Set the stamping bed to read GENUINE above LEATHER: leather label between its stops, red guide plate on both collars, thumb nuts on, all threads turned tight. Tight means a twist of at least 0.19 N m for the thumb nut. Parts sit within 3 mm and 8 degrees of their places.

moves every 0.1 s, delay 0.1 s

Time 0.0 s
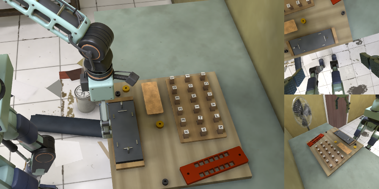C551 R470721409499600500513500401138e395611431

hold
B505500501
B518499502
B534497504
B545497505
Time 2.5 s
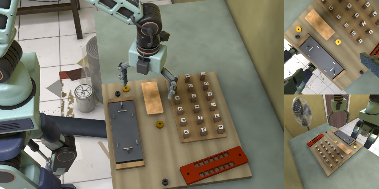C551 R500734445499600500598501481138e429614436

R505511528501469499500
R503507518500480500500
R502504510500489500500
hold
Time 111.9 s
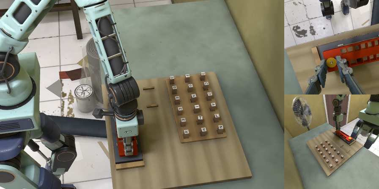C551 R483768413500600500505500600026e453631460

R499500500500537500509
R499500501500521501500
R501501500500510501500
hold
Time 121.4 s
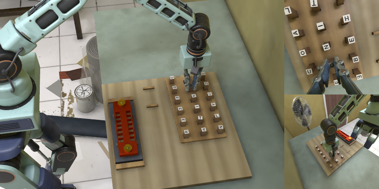C551 R539773479499600500401499485014e466656477

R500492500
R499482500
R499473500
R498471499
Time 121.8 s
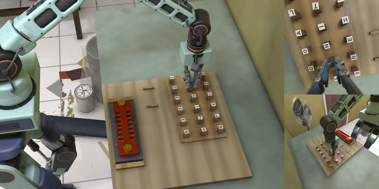C551 R539767479500600500401499485015e464653477

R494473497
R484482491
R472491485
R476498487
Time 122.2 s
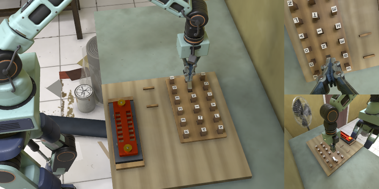C551 R534757477500600500401500485000e459645476

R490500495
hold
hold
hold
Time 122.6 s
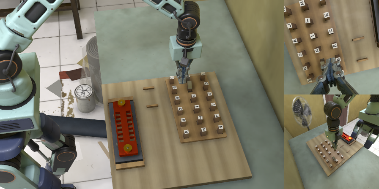C551 R530757474499600500401499485000e456640475

R502502502500501500522
R506505506500503500500
R512511514500507500500
R518516520500510500500
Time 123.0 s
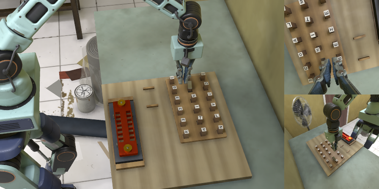C551 R532760477499600500400499490019e458644476

R518519521500510500500
R515518516500508500500
R509513509501505499500
R504507504501502499500
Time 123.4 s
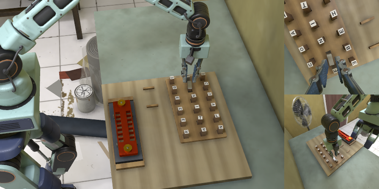C551 R539767484499600500400499502022e463654480

hold
hold
hold
R500504500
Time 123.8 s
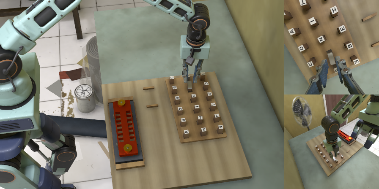C551 R539767485499600500400499503022e463654480

R500508499
R500512499
R500513500
R500512500
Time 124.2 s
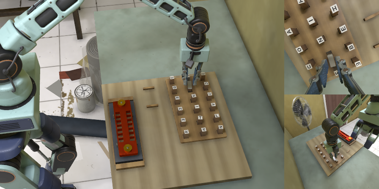C551 R539771484499600500400499503022e464655480

R500510500
R500507500
R500504501
hold
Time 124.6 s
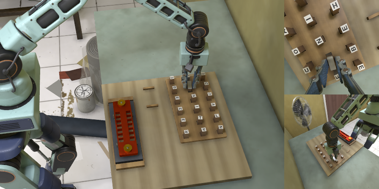C551 R539775484499600500400499503022e465658481

hold
R500500500500500500478
hold
hold
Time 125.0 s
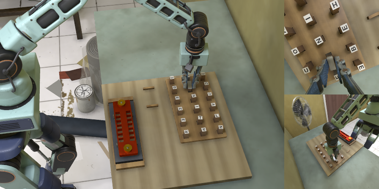C551 R539775484499600500400499503015e465658481

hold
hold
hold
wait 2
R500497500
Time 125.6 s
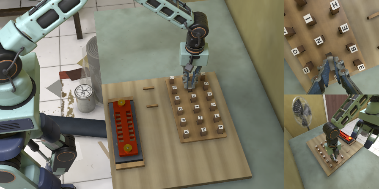C551 R539775484499600500400499503014e465658481

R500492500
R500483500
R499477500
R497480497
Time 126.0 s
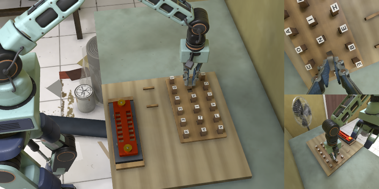C551 R539769484499600500400499503014e463654480

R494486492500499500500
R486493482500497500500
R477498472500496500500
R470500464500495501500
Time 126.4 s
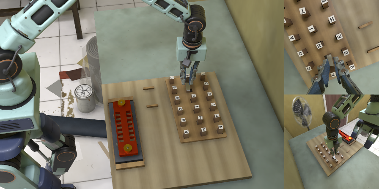C551 R534765479500600500400500500011e461649479

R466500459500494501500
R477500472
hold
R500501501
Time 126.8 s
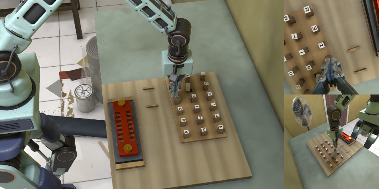C551 R523765465500600501400500493000e456639471

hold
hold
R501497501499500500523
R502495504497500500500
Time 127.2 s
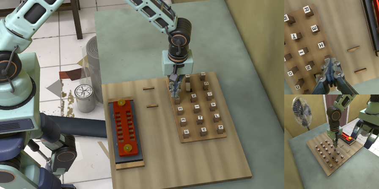C551 R523765466499600500400499494000e456639472

R506495508492501500500
R510497513488503500500
R513499518484503500500
R515500520481503500500
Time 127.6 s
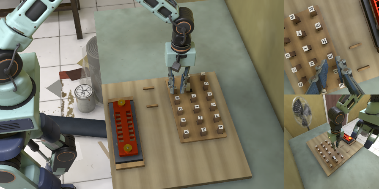C551 R527763471499599484400498497023e455645484

R516500521480503500500
R516500521479503499500
R515501519481503499500
R514502518483503499500
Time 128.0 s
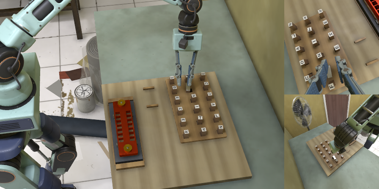C551 R534763480498589455400499502023e456666498

R510506513487502499500
R506510509492501499500
R503513503496500499500
R502514500
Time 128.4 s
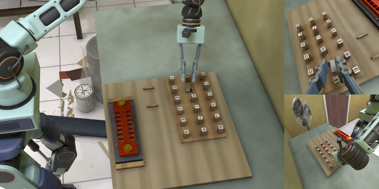C551 R537767484498582442400500504023e459680501

R500510500
R500505500
R500502500
hold
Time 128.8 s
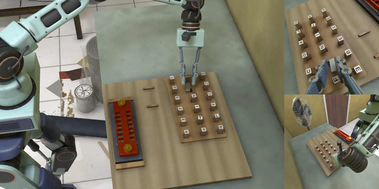C551 R537770484498582442400500504023e460682501

hold
hold
R500504500500501500500
R501508500
R501511500
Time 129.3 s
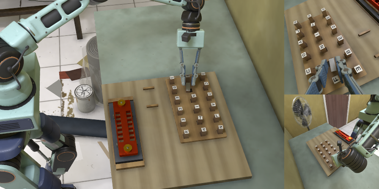C551 R537771484498582442400500505023e460682501

R500510500
R500508500
R500506500
hold
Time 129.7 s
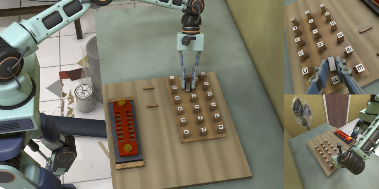C551 R538775484498582442400500505023e461685501

hold
R500500500500500500477
hold
hold
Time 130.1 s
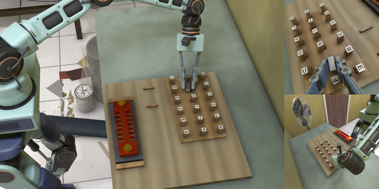C551 R538775484497582442400500505015e461686501

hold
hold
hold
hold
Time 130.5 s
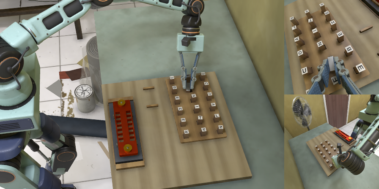C551 R538775484497582442400500505014e461686501

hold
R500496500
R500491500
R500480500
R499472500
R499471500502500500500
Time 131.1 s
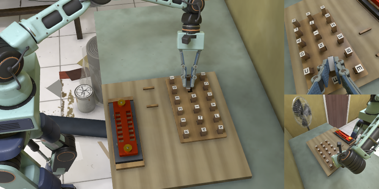C551 R538769484498582442400500505015e460680501

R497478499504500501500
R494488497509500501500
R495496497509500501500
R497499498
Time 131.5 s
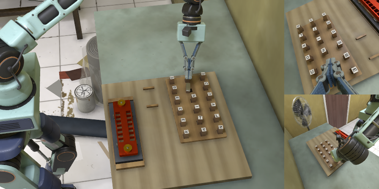C551 R536761483497587451400499505000e458669499

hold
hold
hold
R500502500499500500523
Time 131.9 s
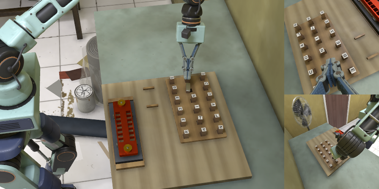C551 R535761483497588452400499505000e457669499

R501504501498500500500
R502509501496501500500
R504514501494501500500
R504517501492501500500
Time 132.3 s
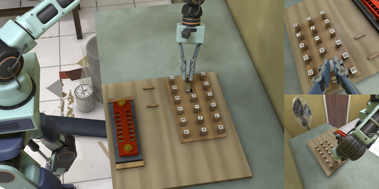C551 R536764483496585448400499506023e459675500

R504516501492501499500
R502511500495501499500
R502506500
R501502500499500500500
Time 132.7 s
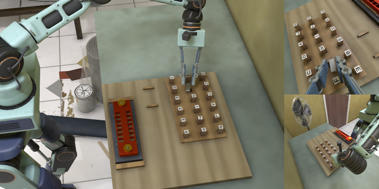C551 R537770483496580440400500507023e461685500

hold
R500500500
hold
hold
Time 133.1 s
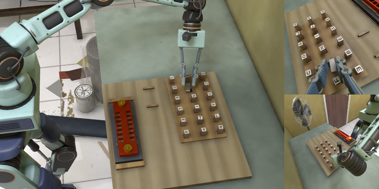C551 R538770483496580440400500507023e461685500

hold
R500504500
R500508500
R501510500
R501510500
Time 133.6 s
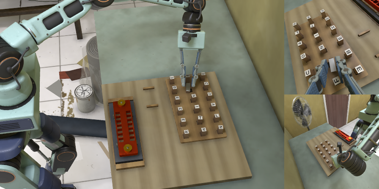C551 R538772483496580440400500507023e462687500

R500508500
R500506500
hold
hold
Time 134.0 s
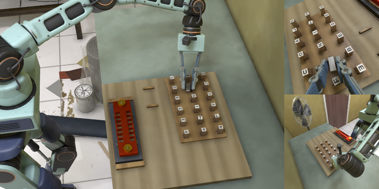C551 R538775483496580440400500507023e462689500

R500499501500500500477
hold
R500500500
hold
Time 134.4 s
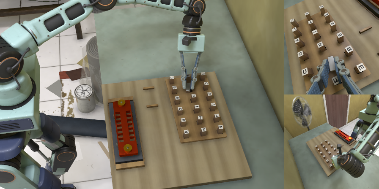C551 R538775483496580440400500507014e462689499

hold
hold
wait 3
R500499500
R500497500
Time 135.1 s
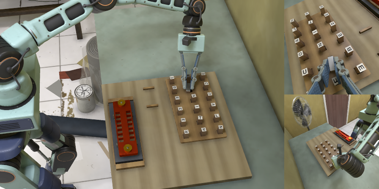C551 R538775483496580440400500507014e462689499

R500495500
R500494500
R500494500
R499496500
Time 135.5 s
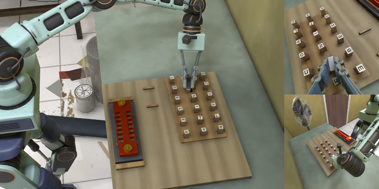C551 R538773483496580440400500507014e462687500

R500498500
R500499500
hold
hold
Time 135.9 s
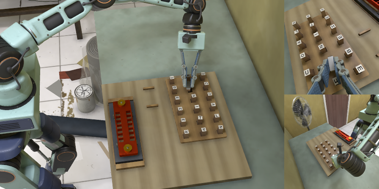C551 R538773483496580440400500507014e462687500

R500496500
R500491500
R500481500
R500475500
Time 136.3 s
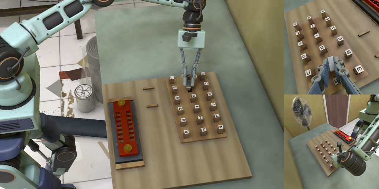C551 R538770483496580440400500507014e462686500

R498477499503500500500
R496485498506500500500
R493492496511500501500
R489498495516499502500
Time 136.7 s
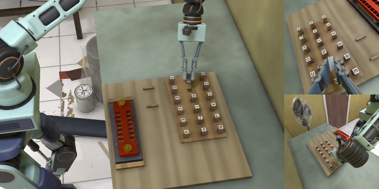C551 R536761483496585448400499507014e459672499

R487500494519499502500
R487500494520499501500
R488500494521499501500
R487499494521499502500
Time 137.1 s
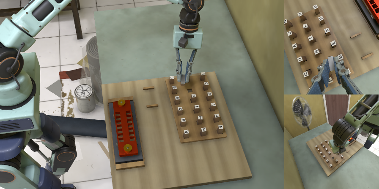C551 R530762480495597476400496504014e456653490

R487499494520498502500
R487500494521498501500
R487500493521499501500
R487499493520499501500
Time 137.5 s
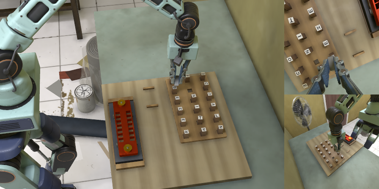C551 R524762477493600506400493500014e457641473

R487499494521499501500
R487500494521498501500
R487500493521498501500
R487499493521499500500
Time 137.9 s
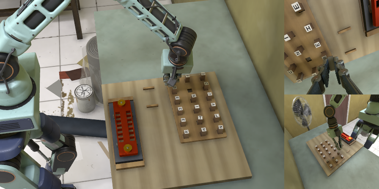C551 R519761475492593537400493495014e460637455

R487499493521499500500
R487499494520498500500e510508466
R487500494520498500500
R488499494521499500500
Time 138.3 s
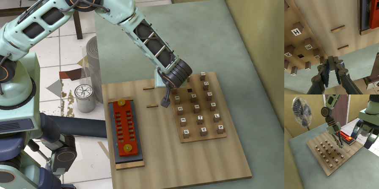C551 R514761473492579560400496492014e462638443

R489500493518499500500
R491502495514499500500
R494510498509500500500
R497520499505500500500
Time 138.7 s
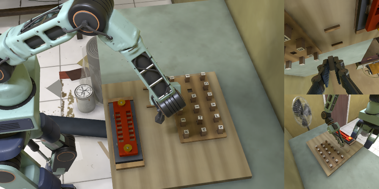C551 R509761470491562578400498491014e467644429

R499527500
R500529499
R500522499
R500512500
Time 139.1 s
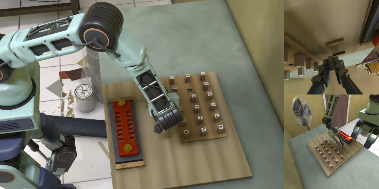C551 R509773470491559580400498490014e473655425

R500504500499500499500
hold
hold
R500500500
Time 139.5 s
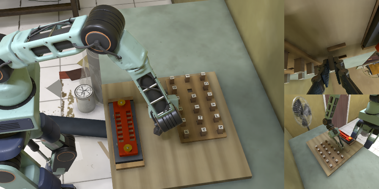C551 R509775470492560580400499490014e473656425

hold
R500502500
R500504500
R500505500
R500504500500500500512
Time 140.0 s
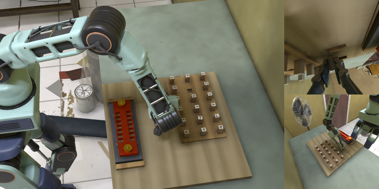C551 R509776470492560580400499490014e474657425

R500502500
R500501500
hold
hold
hold
